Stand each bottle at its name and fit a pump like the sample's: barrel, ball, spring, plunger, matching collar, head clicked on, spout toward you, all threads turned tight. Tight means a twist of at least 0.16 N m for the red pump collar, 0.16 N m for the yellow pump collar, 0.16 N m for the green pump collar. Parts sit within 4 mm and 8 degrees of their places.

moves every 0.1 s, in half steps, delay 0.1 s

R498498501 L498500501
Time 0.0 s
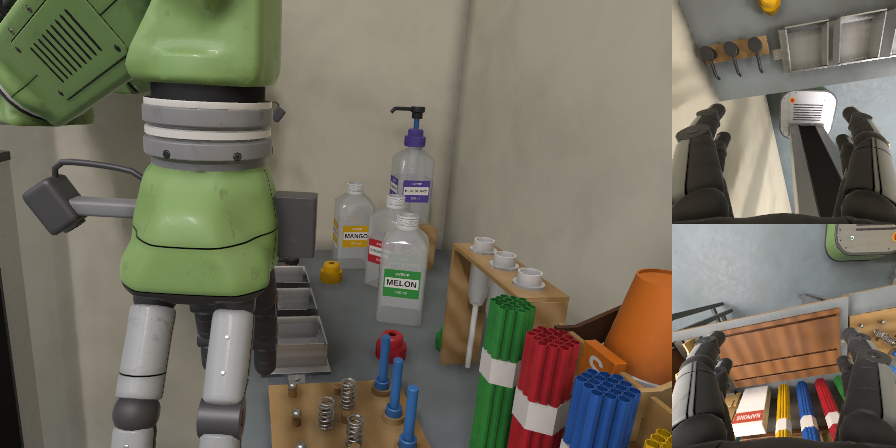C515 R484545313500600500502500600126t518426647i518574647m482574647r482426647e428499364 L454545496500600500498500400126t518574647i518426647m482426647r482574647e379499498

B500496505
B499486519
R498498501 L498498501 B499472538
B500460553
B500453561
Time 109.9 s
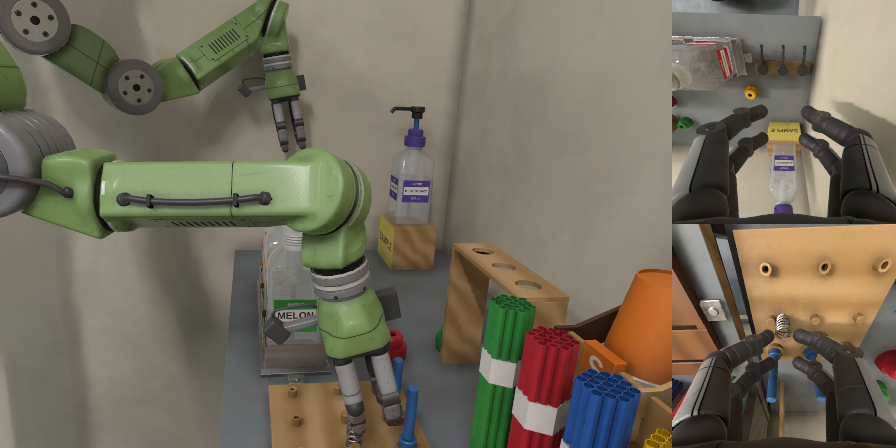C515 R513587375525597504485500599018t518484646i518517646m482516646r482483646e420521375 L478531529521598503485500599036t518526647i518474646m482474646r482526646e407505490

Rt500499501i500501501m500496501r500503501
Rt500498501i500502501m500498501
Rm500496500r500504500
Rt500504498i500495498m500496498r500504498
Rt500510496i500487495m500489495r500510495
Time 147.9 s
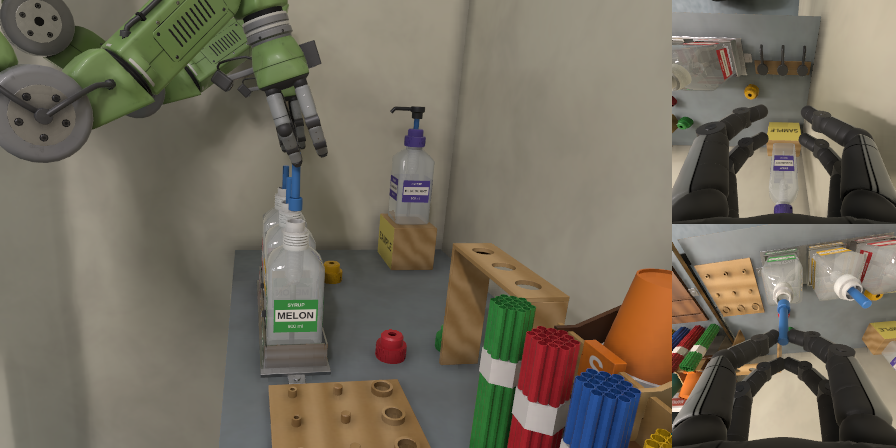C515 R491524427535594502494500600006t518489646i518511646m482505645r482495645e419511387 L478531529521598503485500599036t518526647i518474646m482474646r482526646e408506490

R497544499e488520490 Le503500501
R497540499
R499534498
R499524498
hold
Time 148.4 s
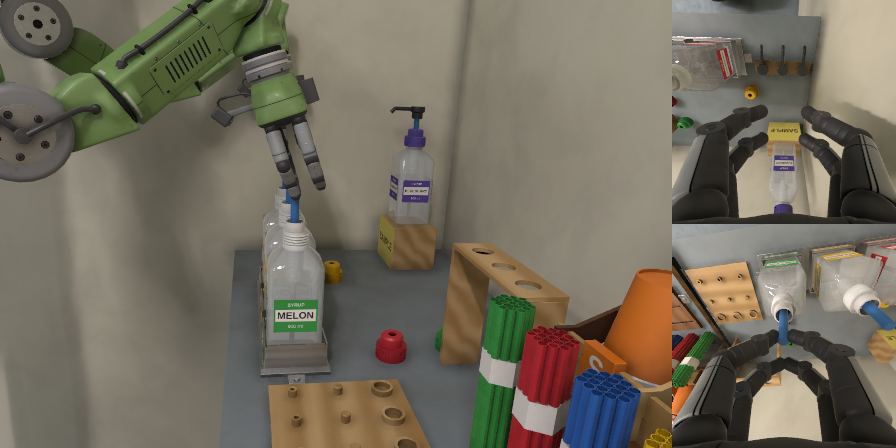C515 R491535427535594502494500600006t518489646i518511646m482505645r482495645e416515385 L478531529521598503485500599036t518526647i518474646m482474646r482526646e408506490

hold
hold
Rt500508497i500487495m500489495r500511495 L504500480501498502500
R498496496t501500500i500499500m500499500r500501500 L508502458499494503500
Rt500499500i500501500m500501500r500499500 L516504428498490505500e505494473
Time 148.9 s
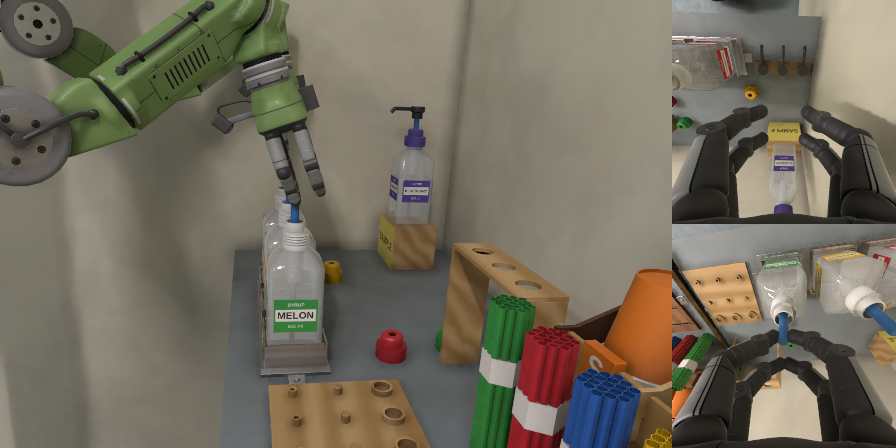C515 R491535427535594502494500600007t518488646i518511646m482506645r482495645e416515385 L478531526520598503484500599036t518526647i518474646m482474646r482526646e408507489

Rt500499500i500501500m500501500r500499500e499496498 L522504407500486509500e505482464
Rt500498499i500502499m500502499r500498499e500500500 L518502409500488509500e504480467
R497498499t500498499i500502499m500502499r500498499 L511500428498492505500
R498484501t500493500i500508500m500510500r500490500 L504500458
R498464501i500506500m500511501r500489501 L500500487498498501500
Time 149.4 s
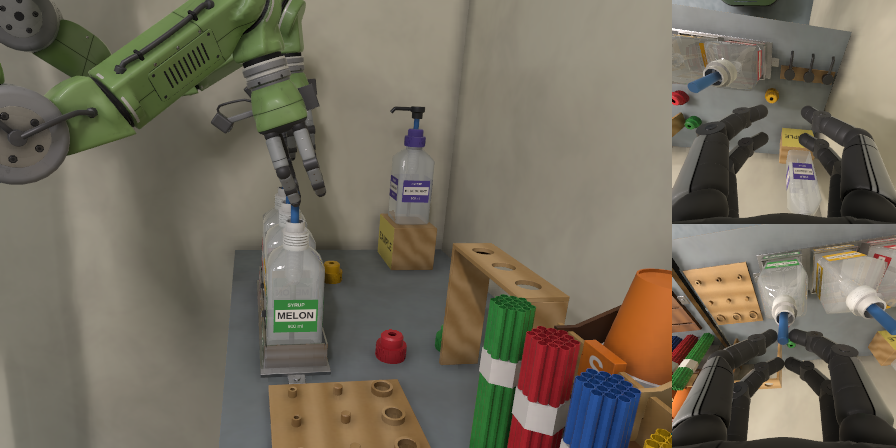C515 R491535427535594502494500600013t519485646i518514646m482509645r482491645e416515385 L483532506513599504474499597036t518526647i518474646m482474646r482526646e408504482

R498440501t500496501i500504501
R497422499m500505501r500495501 L498498501
R497424499
R499440498
R499466498
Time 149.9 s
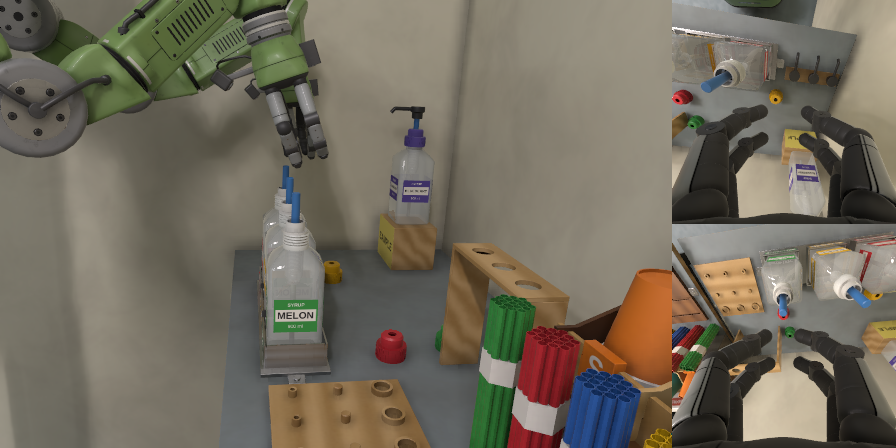C515 R491518427535594502494500600024t519480647i518520647m482519646r482481646e420505389 L483532506513599504474500596036t518526647i518474646m482474646r482526646e409504482

Rm500501500r500499500
R497498499
hold
B500500502
B498503511
B496506527
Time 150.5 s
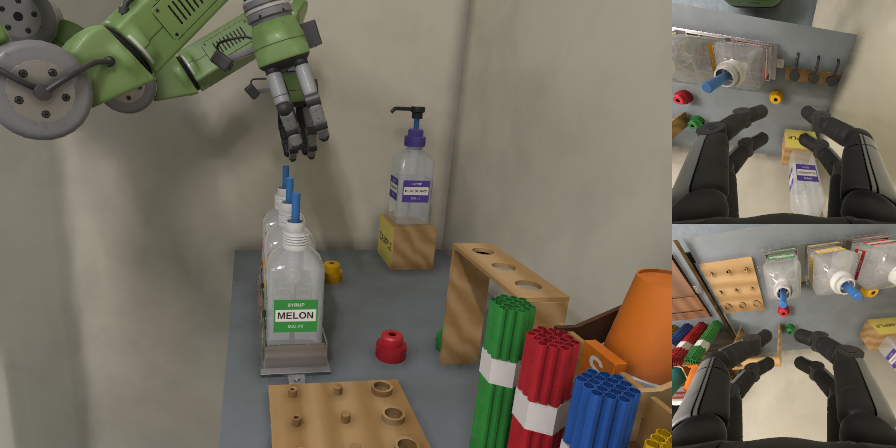C515 R491516427535594502493500600024t519480647i518519647m482520646r482480646e420504390 L483532506513599504473500596036t518526647i518474646m482474646r482526646e408504482

Ri500501500 B494509540
B494509540
B495507527
hold
hold
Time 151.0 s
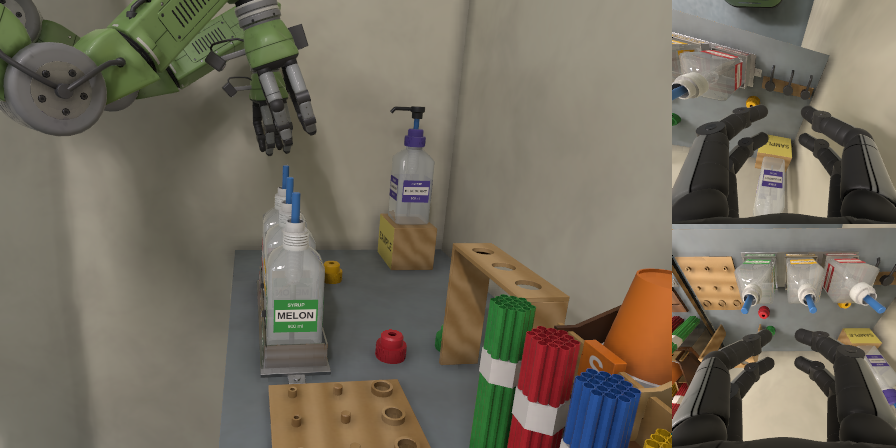C515 R484515445535594506482501598025t519480647i518520647m482520646r482480646e420504398 L467532522513599505463500593036t518526647i518474646m482474646r482526646e397504489

hold
hold
hold
hold
hold
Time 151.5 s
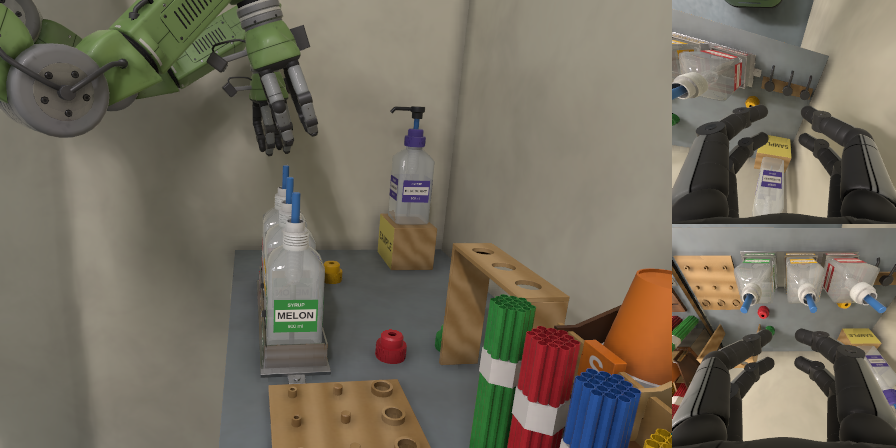C515 R486516443534594506482500598025t519480647i518520647m482520646r482480646e420504397 L469532521512599505463500593036t518526647i518474646m482474646r482526646e397504488

hold
hold
hold
R514510493500494500500t500498500i500502500m500502500r500498500 L508490503502504499500
R528524489501484502500t500493500i500507500m500508500r500492500e510514497 L515480513501510497500e512482512
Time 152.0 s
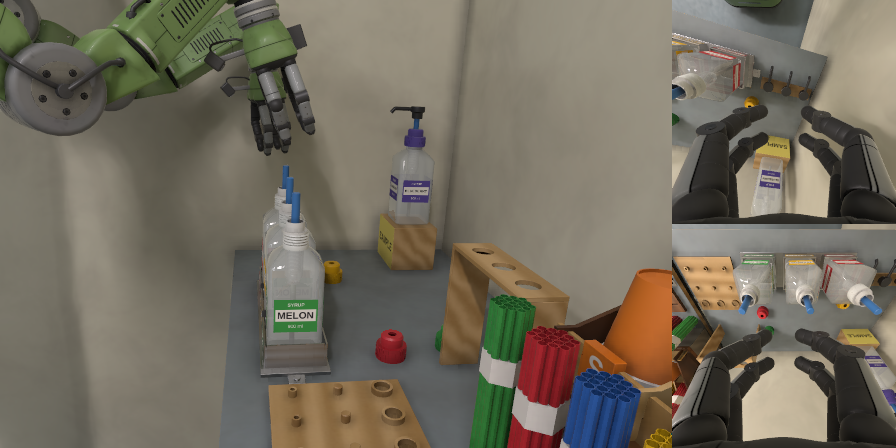C515 R486516444534594506482500598025t519480647i518520647m482520646r482480646e420505398 L468532521513599505463500593036t518526647i518474646m482474646r482526646e398503489

R547544486499470503500t500490500i500510500m500510500r500490500e516518492 L524466526501520493500e520472517
R565558482499456503500 L529456533502528490500
R576570478499442503500 L527456529503526492500
R582574476497432504500 L522462523502518495500
R583580475497426504500 L512478512503510496500
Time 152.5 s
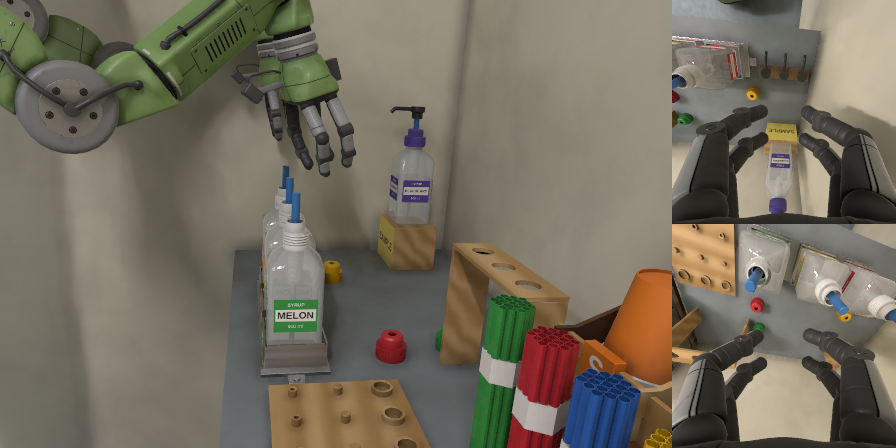C515 R501530440527595517446500584045t519470647i518530647m482530646r482470646e428509396 L475523528519598504482500598036t518526647i518474646m482474646r482526646e404496494

R581578474497426504500 L504492503501504497500
R578578473496430502500
R575574475496438502500
R563564478496452500500
R545546483497468499500
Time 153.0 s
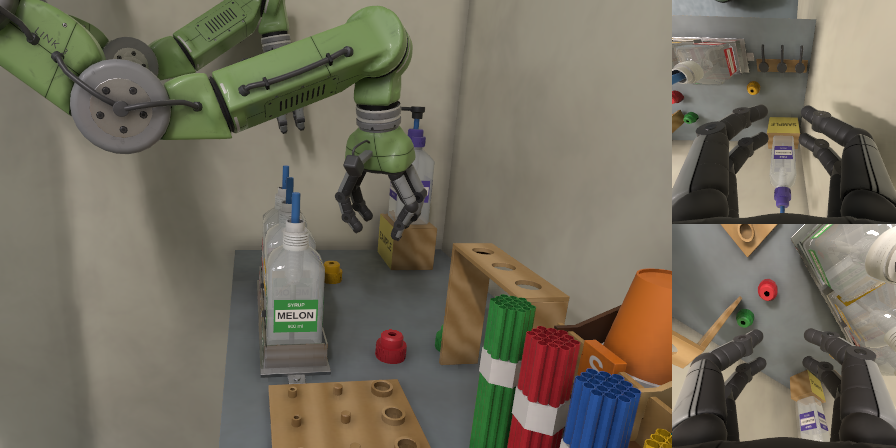C515 R522551434509596525407499537045t519469647i518531647m482530646r482470646e446505396 L477521529521598503485500599036t518526647i518474646m482474646r482526646e404496494

R522524489499484498500
R506506495
hold
hold
hold
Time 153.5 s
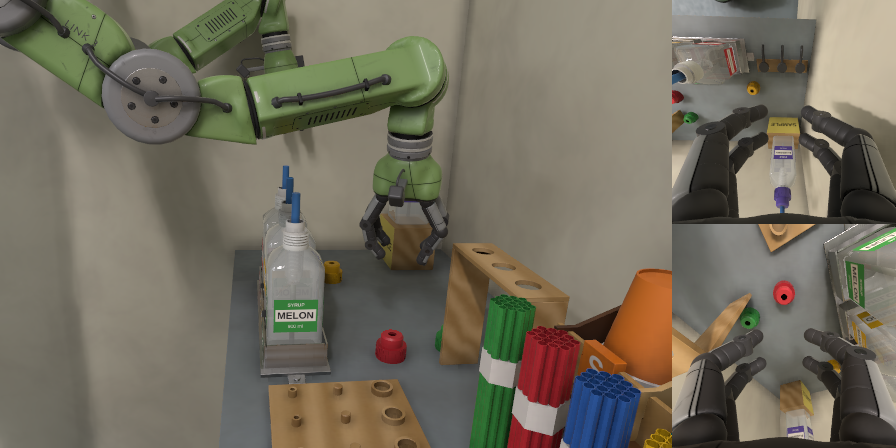C515 R527556432507597525404499527045t519469647i518531647m482530646r482470646e449504395 L477521529521598503485500599036t518526647i518474646m482474646r482526646e404496494

hold
R498500501
R498500501
hold
hold
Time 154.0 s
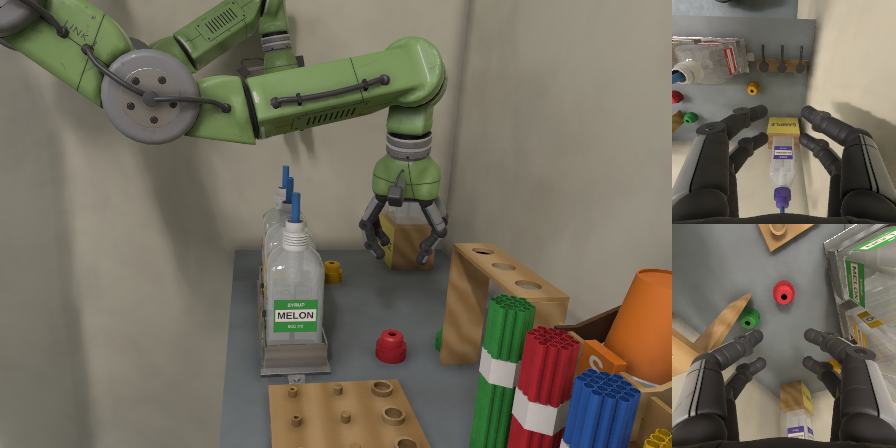C515 R527556432507597525404500528045t519469647i518531647m482530646r482470646e449505395 L477521529521598503485500599036t518526647i518474646m482474646r482526646e404496494

hold
R497506499e503512501 L497506499e503508501
R500522500e503528501 L497522499e503524501
R500540500e503542501 L497540499e503540501
R500548500e503546501 L500548500e503548501
R497556499e500548500 L500556500e503554501
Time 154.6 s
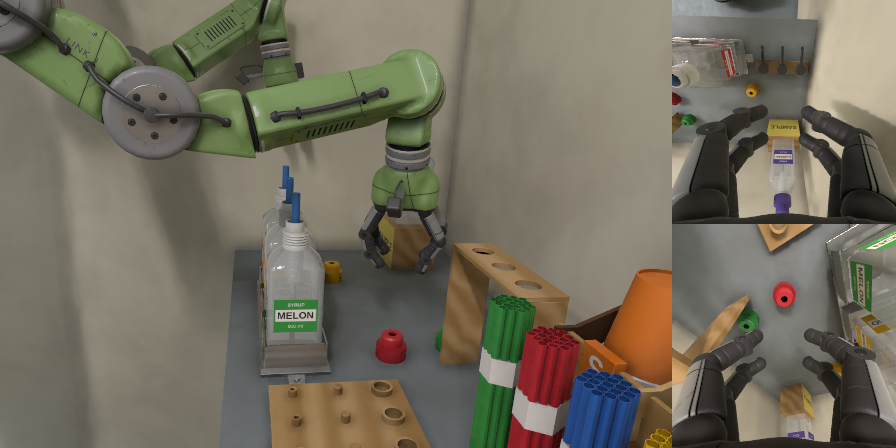C515 R527562432507597525404500528045t519469647i518531647m482530646r482470646e449512396 L477528529520598503485500599036t518526647i518474646m482474646r482526646e404504494

R497554499e500548500 L497552499e503552501
R497548499e500546500 L497548499e502548499
R497542499e503544501 L497542499e503544501
R497534499e503542501 L497534499e505538502
R497520499e503530501 L497520499e505526502
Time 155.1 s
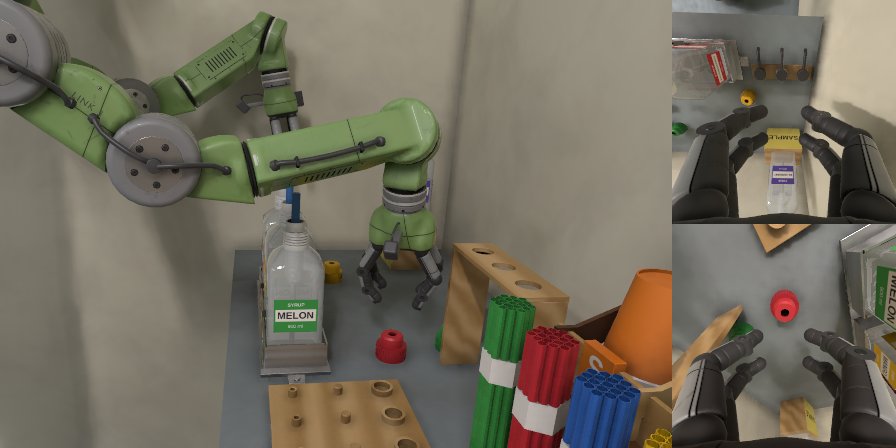C515 R527576432507597525404500528045t519469647i518531647m482530646r482470646e449525396 L477541529521598503485500599036t518526647i518474646m482474646r482526646e404516494

hold
hold
hold
hold
hold
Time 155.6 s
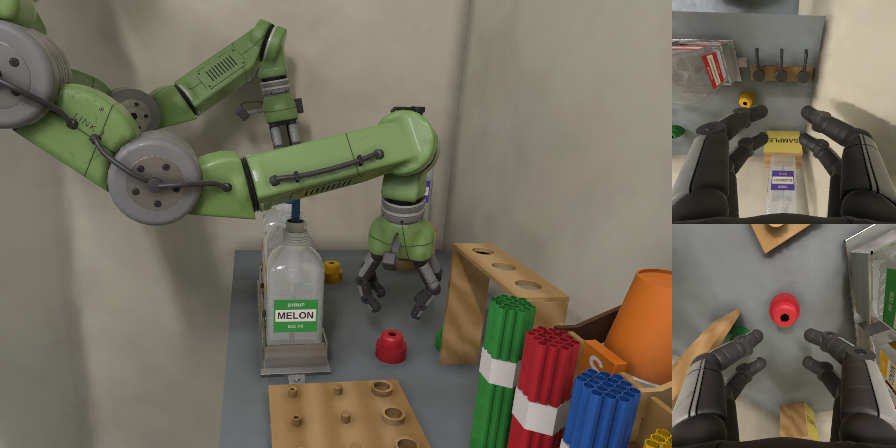C515 R527578432507597525404500528045t519469647i518531647m482530646r482470646e449527396 L477543529521598503485500599036t518526647i518474646m482474646r482526646e404518494

R497512499
R496528500
R496538500499500498500
R497538499t500504500i500497500m500497500r500502500
R497538499t500509500i500491500m500492500r500508500
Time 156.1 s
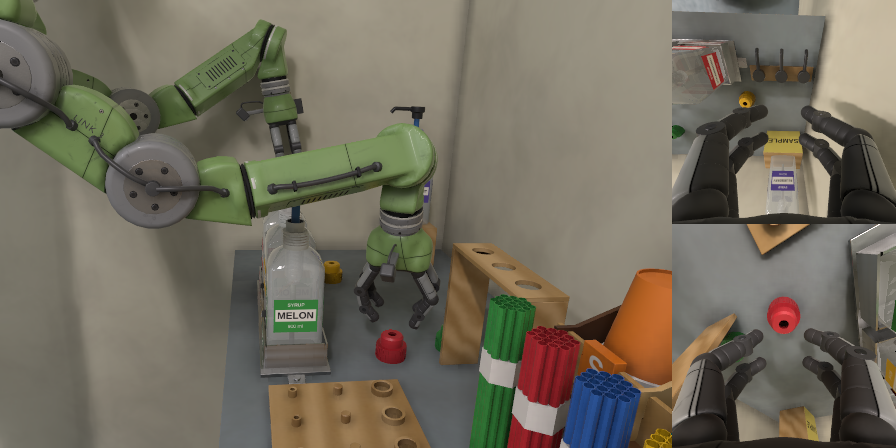C515 R527584432507597525404500528045t519470647i518531647m482530646r482470646e448528395 L477543529521598503485500599036t518526647i518474646m482474646r482526646e404518494

R497532499t500503500i500498500m500498500r500502500
R497518499t500506498i500491498m500491498r500509498
Rt500512496i500482494m500482495r500518495
Rt500519493i500474490m500474491r500526491
Ri500474490
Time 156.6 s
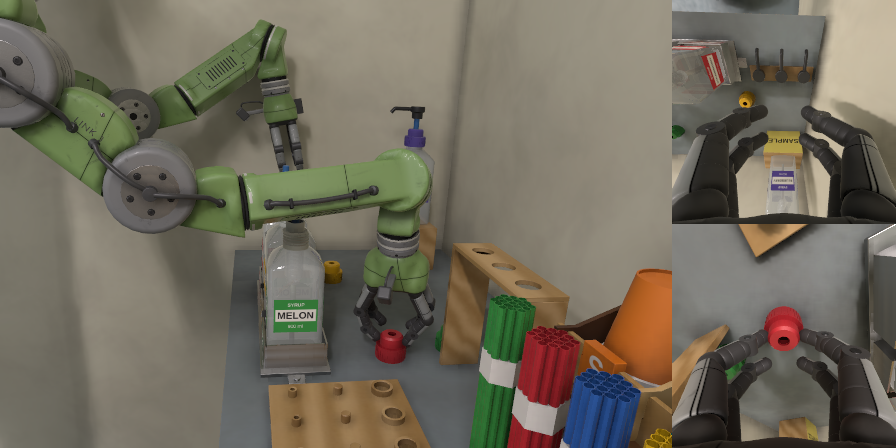C515 R526589432507597525404500528031t519477646i518524646m482515644r482485644e447529395 L477543529521598503485500599036t518526647i518474646m482474646r482526646e404518494

Rt500518494i500473490
Ri500473490m500493498r500507498
R500498500
R498482501
R495460503500502500500
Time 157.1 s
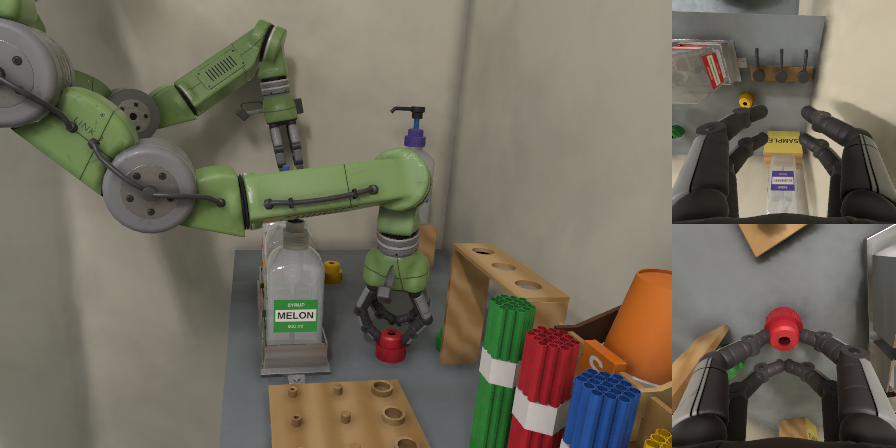C515 R526589432507597524404500528029t519478646i518523646m482506641r482494641e447529395 L477543529521598503485500599036t518526647i518474646m482474646r482526646e404518494

R485434514500506500500
R472414529500508500500
R459402544500512500500
R451396555500514500500
R447396559500516500500
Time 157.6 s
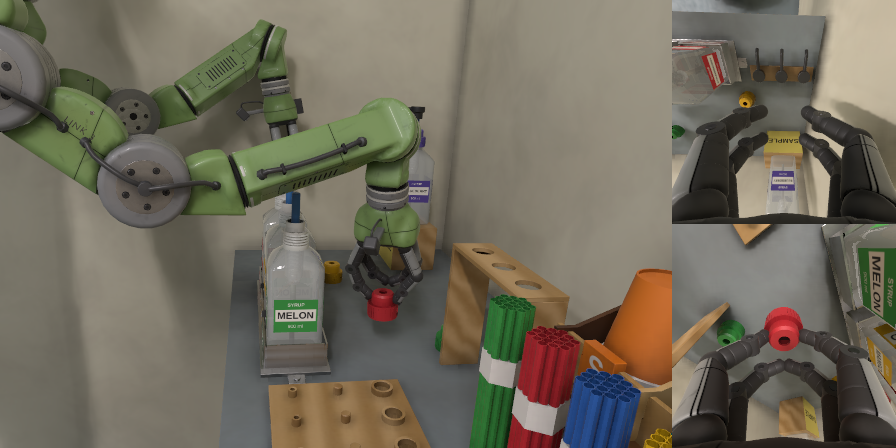C515 R520569439510597524406501535029t519478646i518523646m482506641r482494641e443527398 L477543529521598503485500599036t518526647i518474646m482474646r482526646e404518494

R444396563501518502500
R443400566501520502500
R441402566501520502500
R436406569501518502500
R433410573501518502500
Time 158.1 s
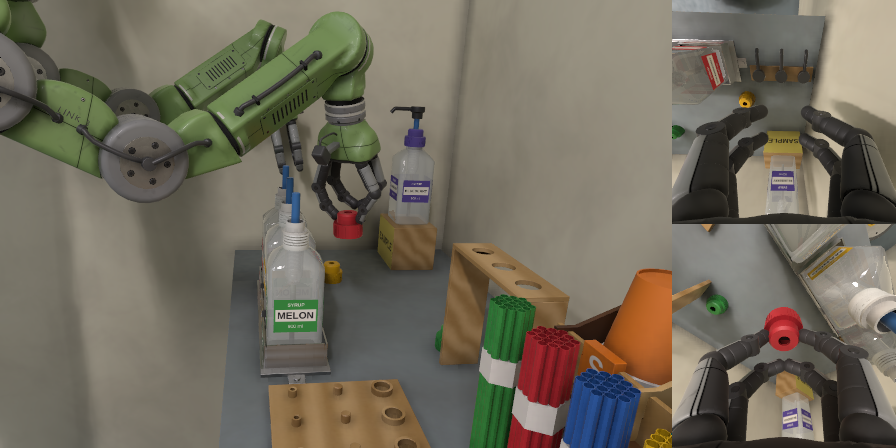C515 R505542456514596522414501550029t519478646i518523646m482506641r482494641e440520407 L477543529520598503485500599036t518526647i518474646m482474646r482526646e404518494

R430418576499518503500
R431426578501516502500
R434442579500514500500
R436460574500512500500t500516495i500478492m500496498r500504498
R446482562500508500500t500511497i500485496m500503501r500497501
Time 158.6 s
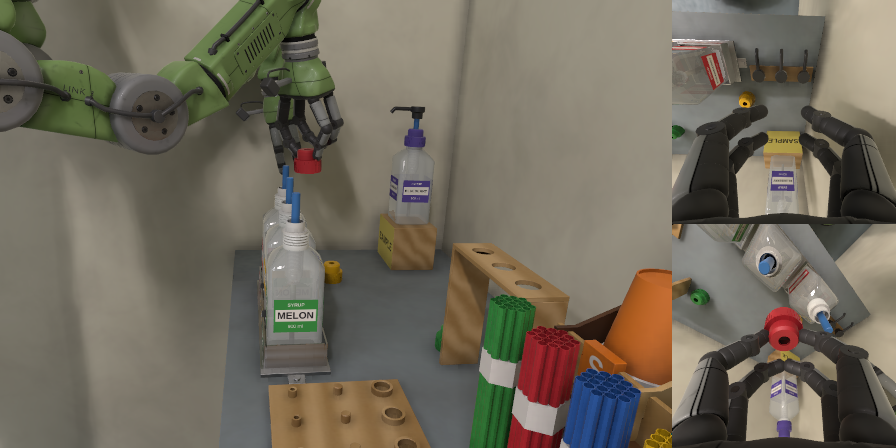C515 R488524477517597519422501563029t519478646i518523646m482506641r482494641e435508419 L477543529521598503485500599036t518526647i518474646m482474646r482526646e404518494

R459498549501506502500t500509498i500488497m500505502r500495502
R477504527
Rt500509497i500486496
hold
R498498496502500499500
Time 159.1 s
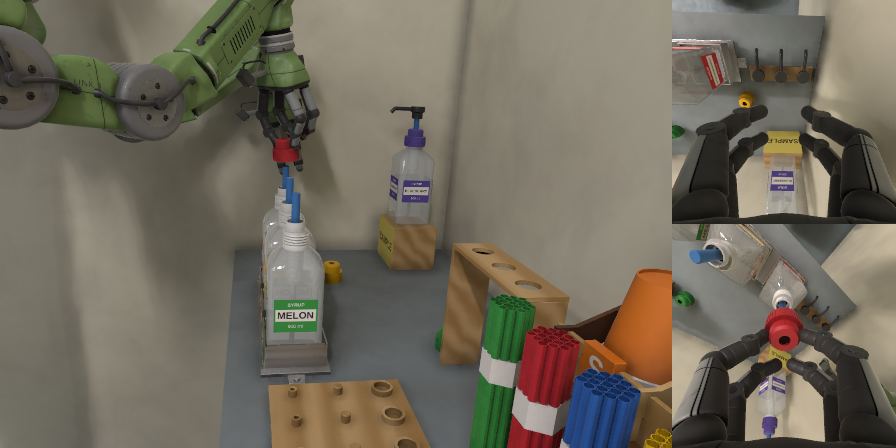C515 R481523486517597519425500566030t519478647i518523647m482510643r482489643e434508423 L477543530521598503485500599036t518526647i518474646m482474646r482526646e404518494

hold
hold
hold
hold
R500498496
R499498494
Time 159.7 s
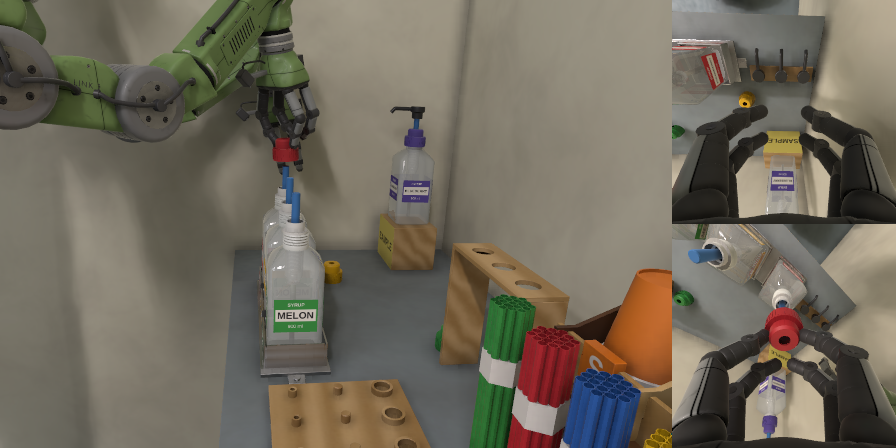C515 R481523486517597519425500566030t519478647i518523647m482511643r482489643e433508423 L477543529521598503485500599036t518526647i518474646m482474646r482526646e404518494

hold
hold
hold
R501512497502500504500
R504526498504500505500e503516492
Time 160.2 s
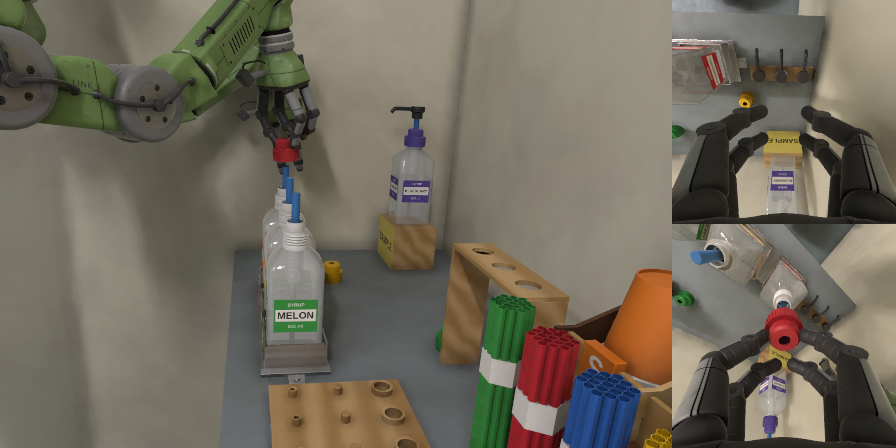C515 R481524486516597520425499566030t519478647i518523647m482511643r482489643e434509423 L477543529521598503485500599036t518526647i518474646m482474646r482526646e404518494

R504540498e498522487
R501546497e493526486
R498548496
R496540497
R496534497
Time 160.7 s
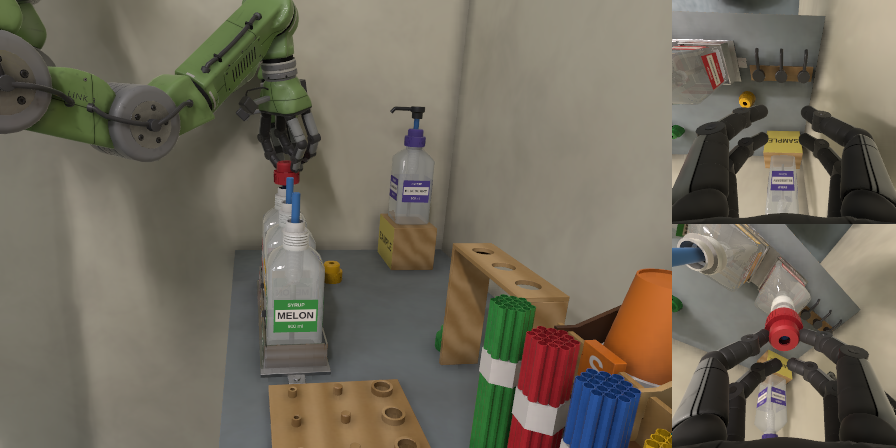C515 R481536486515597521425498566030t519478647i518523647m482511643r482489643e432516420 L477543529521598503485500599036t518526647i518474646m482474646r482526646e404518494

R498526496
R498520496
R498514496
R499510498
R499504498
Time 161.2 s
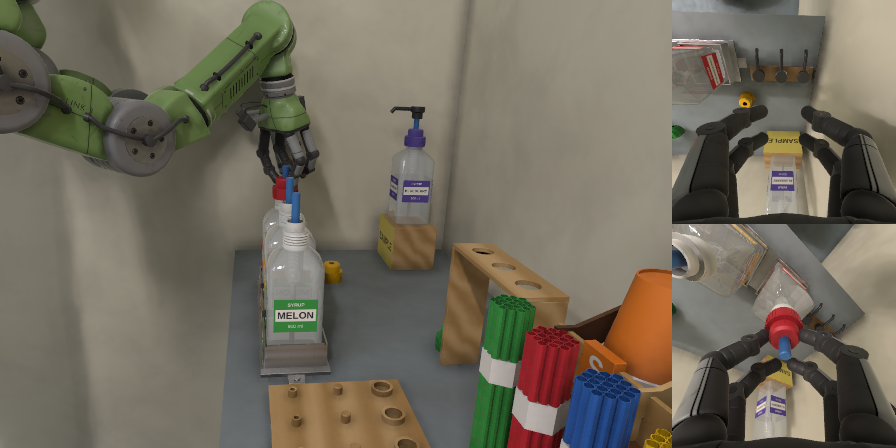C515 R481541486515597521425498566030t519478647i518523647m482511643r482489643e431519419 L477543529521598503485500599036t518526647i518474646m482474646r482526646e404518494

R499502498
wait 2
R498498496t500507498i500489497
Rt500502499i500496499
Rt500499500i500501500
Rt500499500m500502500r500498500
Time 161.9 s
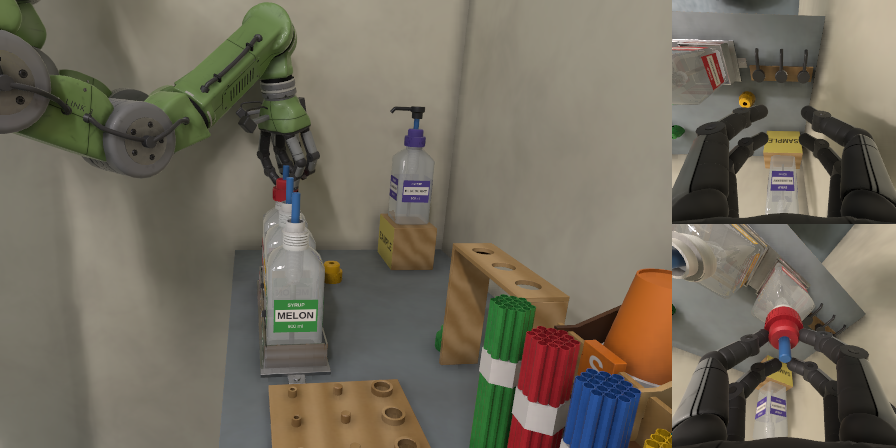C515 R481542486515597521425498566032t519477647i518524647m482511643r482489643e431519419 L477543529521598503485500599036t518526647i518474646m482474646r482526646e404518494

Rt500499500i500502500m500503500r500497500
R499494498t500498500i500502500m500503500r500497500 L500500496t500503500i500497500m500497500r500503500
R499476498t500494500i500505500m500509501r500491501 L510510488500504500500t500504500i500496500m500496500r500504500
R500458496500502500500t500491500i500508500m500516503r500484503 L524526477502512499500i500496500
R507446483500506500500t500494500i500506500m500516503r500485503 L544548463501524497500t500502500
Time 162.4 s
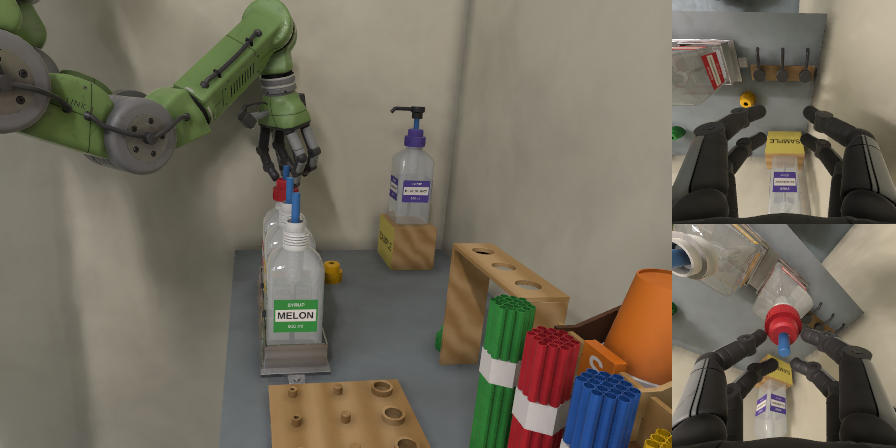C515 R481537486515597521425498566043t519470647i518529647m482520645r482480644e432517420 L479546527521598503488500599043t518530647i518471646m482470646r482530646e405519494

R516444465500508500500i500503500r500489502e510460493 L563564451500536496500
R529452437498514501500m500506501r500494501 L573574444499544494500
R539468412498518501500m500503500 L578578440499548494500
R544486390498524501500 L576582436499546494500
R545500378498528501500r500499500 L570580433499538494500
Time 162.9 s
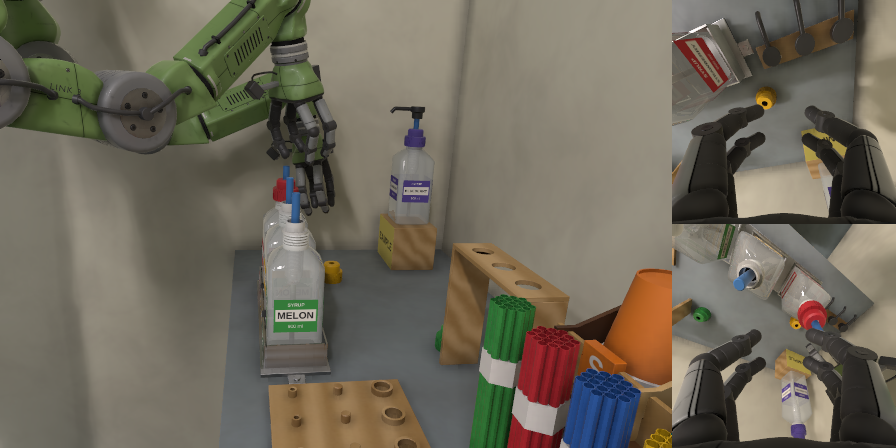C515 R490527468518597518435498576049t519468647i518532647m482531647r482469647e433510411 L499566513523597493527501596045t518530647i518470646m482470646r482530646e413522491

R543512374496530502500 L548568439500522496500
R541518373496532502500 L525550450500508496500
R534524374496532502500 L508526471
R530526374496532502500
R527528373496530500500
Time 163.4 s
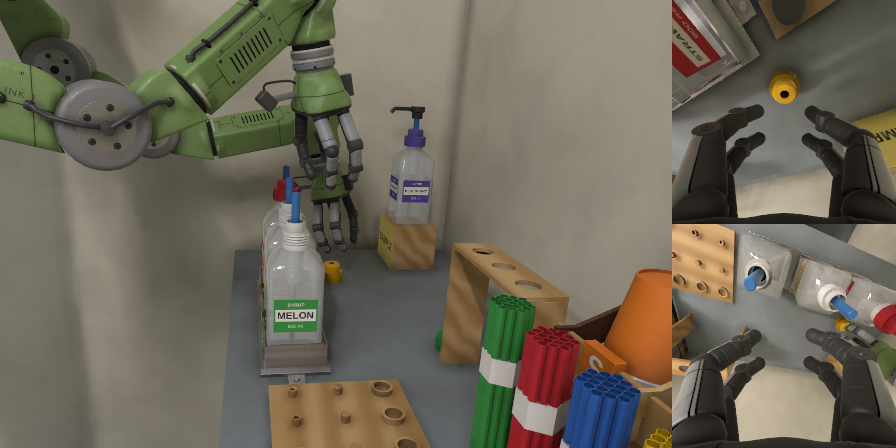C515 R501532435520597511459498591049t519468647i518532647m482532646r482468647e431514397 L506578503524597491536500593045t518530647i518470646m482470646r482530646e416523488

R526530371496530500500
R522530371496528502500
R517528370496524502500 L499500498
R511526368496520502500
R509526373498514501500 L497498499
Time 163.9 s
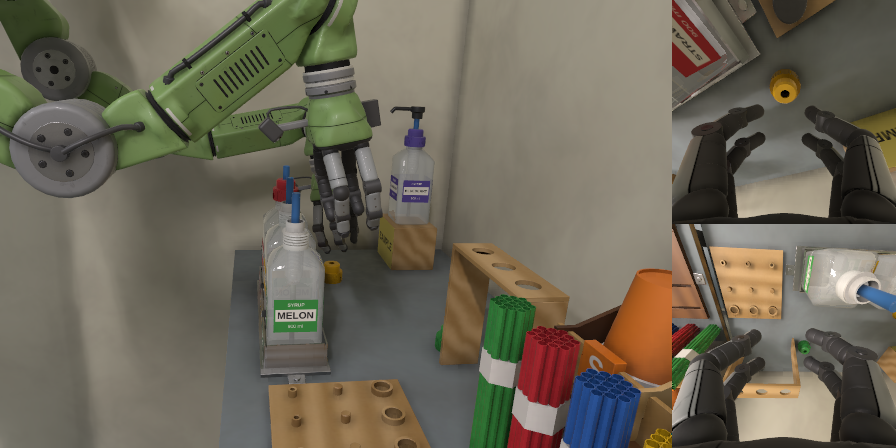C515 R506540400520598505481499598049t519468647i518532647m482532646r482468647e429519387 L506578503524597491536500593045t518530647i518470646m482470646r482530646e416524488

R506520393
R501514420
R499506456
R497500486
R497498499
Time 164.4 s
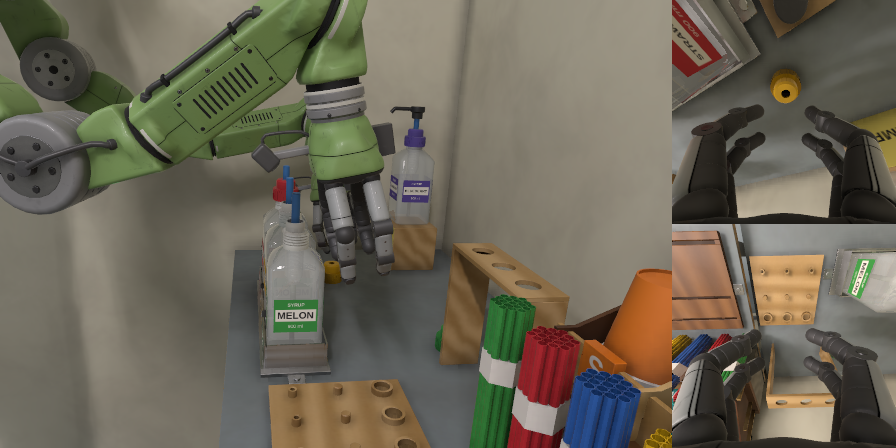C515 R507543382521598504484499599049t519468647i518532647m482532646r482468647e428521382 L506578503524597491536500593045t518530647i518470646m482470646r482530646e416524488

hold
hold
hold
R496498502
hold
hold
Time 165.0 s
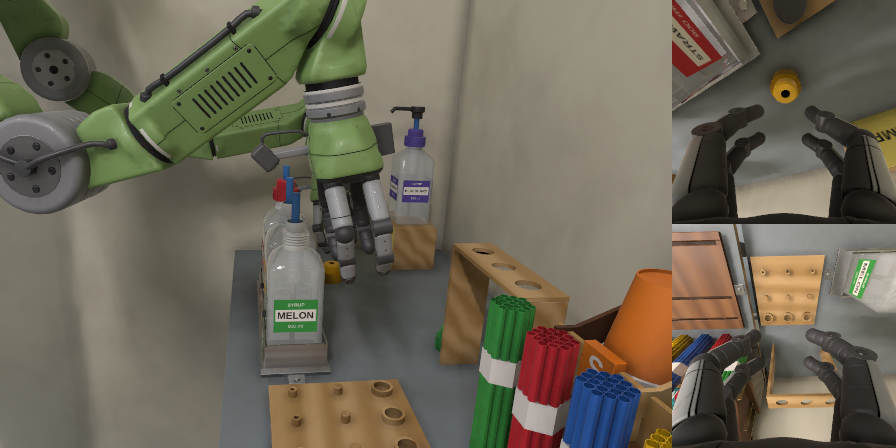C515 R507543383521598504484500599049t519468647i518532647m482532646r482468647e428521382 L506578503524597491536500593045t518530647i518470646m482470646r482530646e416524488

hold
L498512501
R498498501 L499526503
L497536504
L496540502t500497500i500503500m500503500r500498500
L497540499t500492500i500508500m500508500r500492500
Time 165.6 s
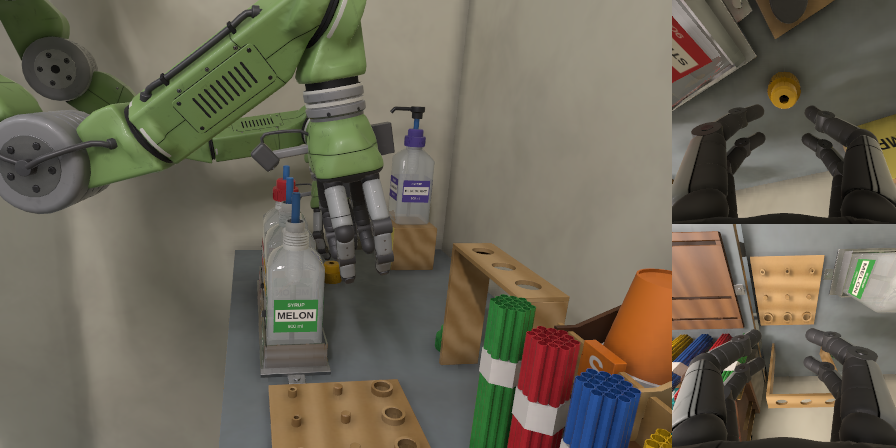C515 R507543383521598504484500599049t519468647i518532647m482532646r482468647e428521382 L506584503524597491536500593045t518530647i518470646m482470646r482530646e416525488

L497532499t500497500i500502500m500502500r500498500
L498518501t500495498i500508498m500508498r500491498
Lt500498500i500502500m500502500r500498500
Lt500496500i500504500m500504500r500496500
Lt500502501i500498501m500503501r500497501
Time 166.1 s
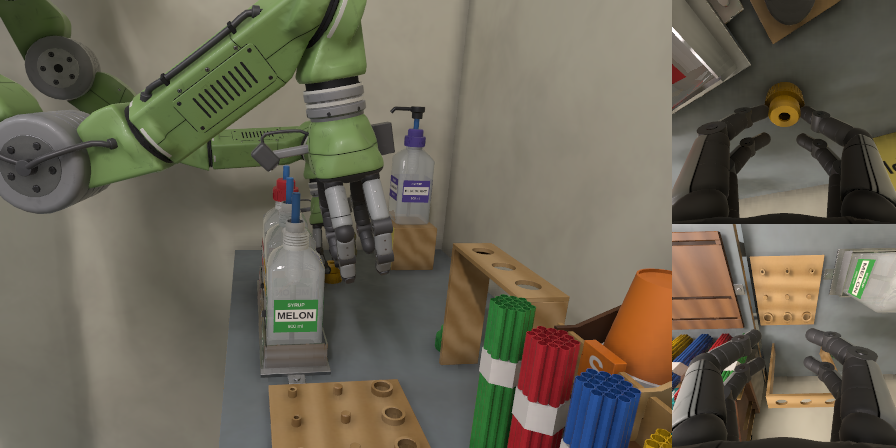C515 R507543383521598504484500599049t519468647i518532647m482532646r482468647e428521382 L506590503524597491536500593033t518524646i518476646m482477646r482523646e416525488

Lm500504500
Lt500494498i500509498m500507498r500493498
Lt500486496i500519494m500515494r500485494
Lt500481494i500526490m500521491r500478491
Lr500483493
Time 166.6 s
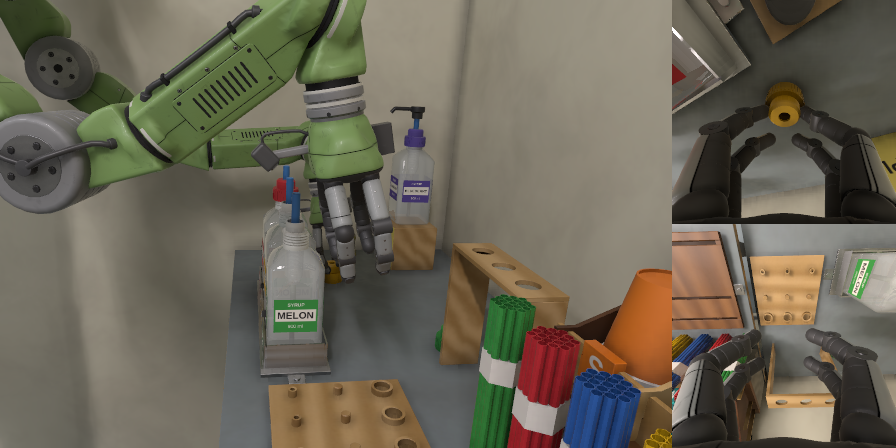C515 R507543383521598504484500599049t519468647i518532647m482532646r482468647e428521382 L506590503524597491536500593030t518522646i518476647m482489643r482511643e416525488

L496498502t500482494i500528489m500510496
hold
hold
Li500529488
hold
L497488499
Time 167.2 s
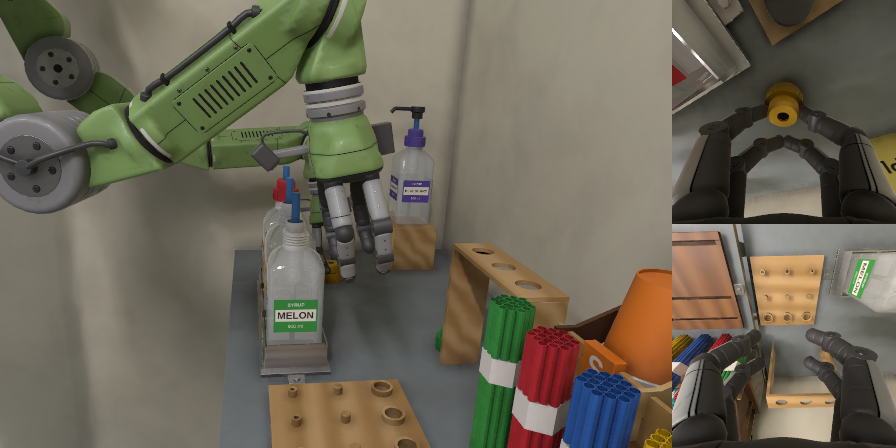C515 R507543383521598504484500599049t519468647i518532647m482532646r482468647e428521382 L506589504524597491536500593030t518521646i518476647m482494641r482506641e416525488

L497468499
L498438496500498500500
L497408490500496500500
L494388478500496500500
L491378462501494502500
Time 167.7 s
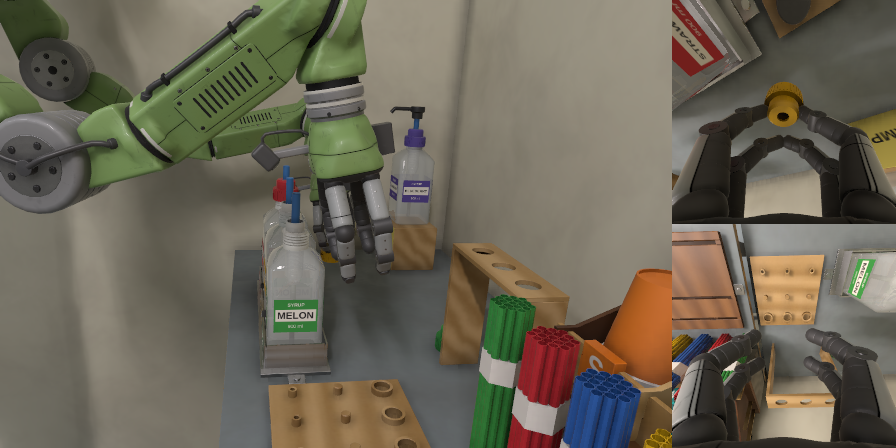C515 R507543383521598504484500599049t519468647i518532647m482532646r482468647e428521382 L505571501525596492534500594030t518521646i518476647m482494641r482506641e416523487

L486378449499492503500
L484382439498492501500
L480388432500492500500
L476394423501492502500
L470402415499492503500
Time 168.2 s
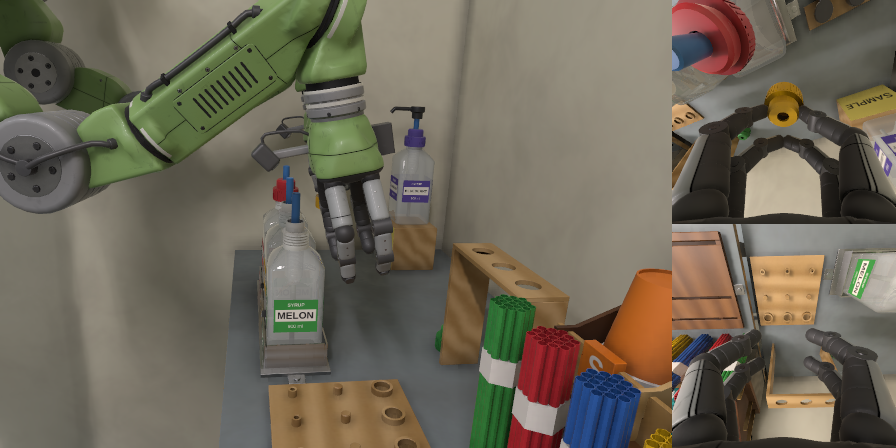C515 R507543383521598504484500599049t519468647i518532647m482532646r482468647e428521382 L501541485526596494526499597030t518521646i518476647m482494641r482506641e417516481

L464408408498492501500
L458420405498492501500
L453436403499494503500
L453460412499496503500
L458488427
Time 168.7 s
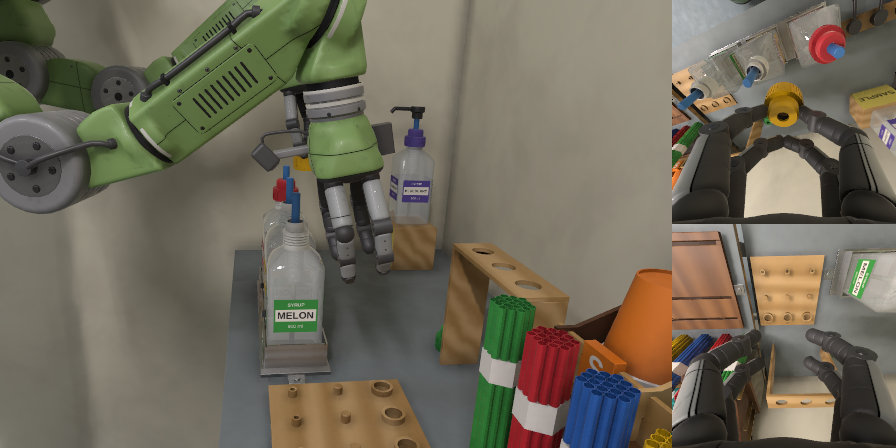C515 R507543383521598504484500599049t519468647i518532647m482532646r482468647e428521382 L491522461526597495520500598030t518521646i518476647m482494641r482506641e412507470

L470504452500498500500
L486504480
Le478462504
L498500501499500503500
hold
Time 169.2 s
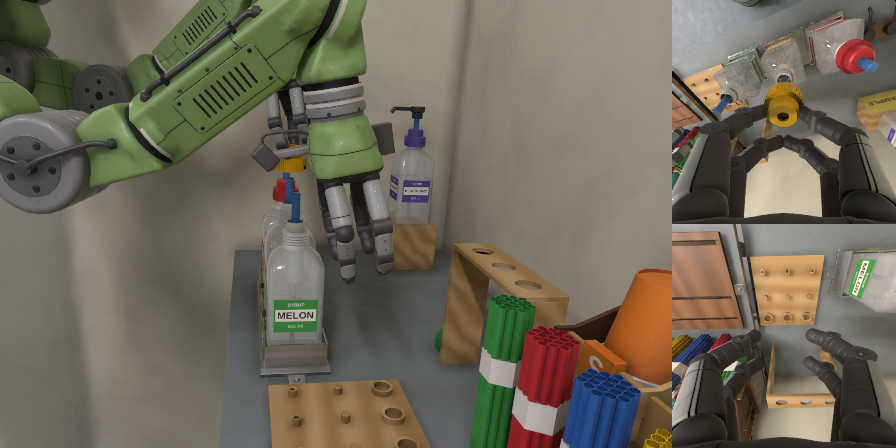C515 R507543383521598504484500599049t519468647i518532647m482532646r482468647e428521382 L487523454525597495519500598030t518521646i518476647m482494641r482506641e410508467

Le476466505
hold
L496506502497500499500
L495520504496500500500e494516505
L495534504496500500500e487520506
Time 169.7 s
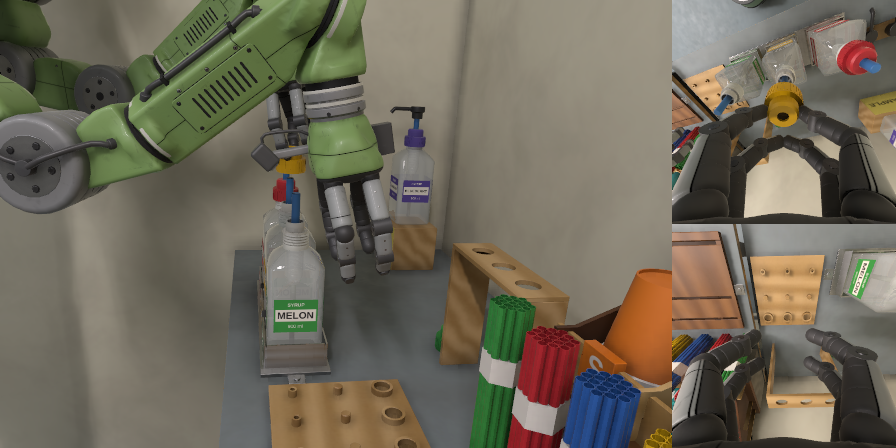C515 R507543383521598504484500599049t519468647i518532647m482532646r482468647e428521382 L487525454525597494519501598030t518521646i518476647m482494641r482506641e409509468

L496544502e485524505
L496546502
L498544501
L498538501
L498530501
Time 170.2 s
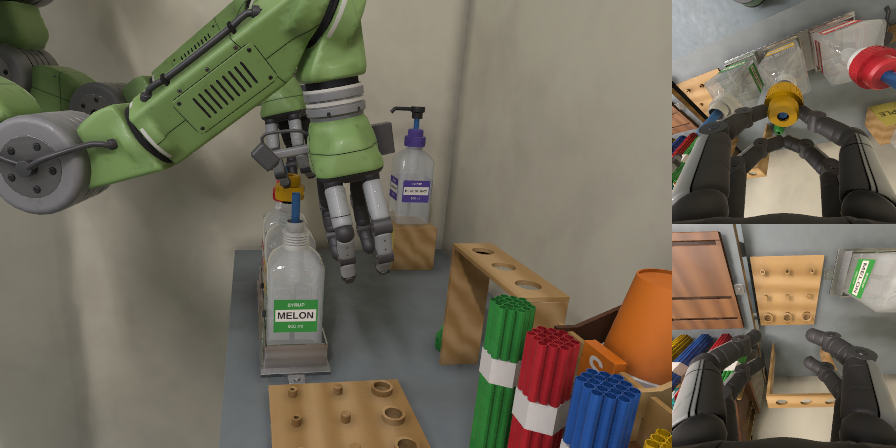C515 R507543383521598504484500599049t519468647i518532647m482532646r482468647e428521382 L487537454525597493519502598030t518521646i518476647m482494641r482506641e406517469

L498522501
L496516502
L496510502
L498508501t500484494i500530487
hold
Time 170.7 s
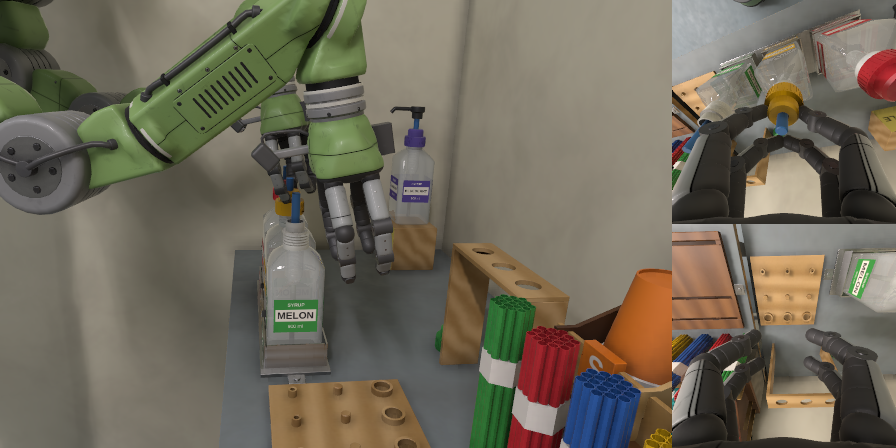C515 R507543383521598504484500599049t519468647i518532647m482532646r482468647e428521382 L487541454525597493519502598030t518521646i518476647m482494641r482506641e405519469

hold
L496498502
hold
hold
hold
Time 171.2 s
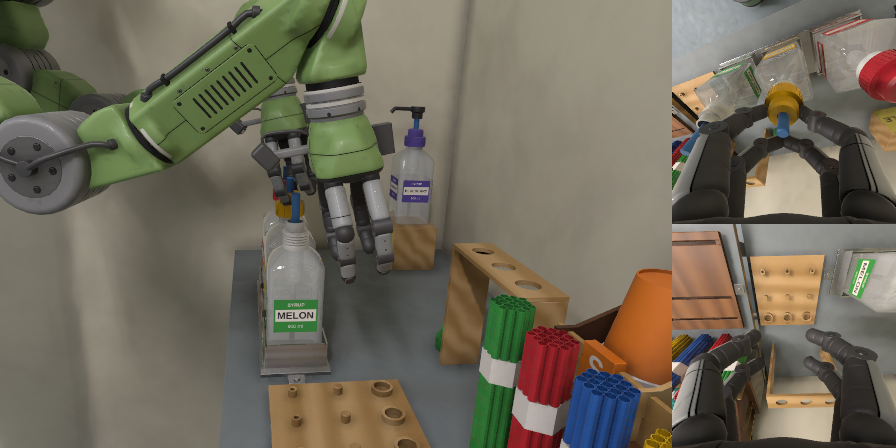C515 R507543383521598504484500599049t519468647i518532647m482532646r482468647e428521382 L487542455525597493519502598030t518521646i518476647m482494641r482506641e405520469

Lt500488496i500523491m500506497r500494497
L498498501t500496499i500508498m500502499r500498499
Lt500501500i500499500m500499500r500501500
Lt500501500m500499500r500501500
Lt500502500i500498500m500498500r500502500
R500498504500502500500t500501500i500499500r500501500 L496494502t500502500i500497500m500498500r500502500
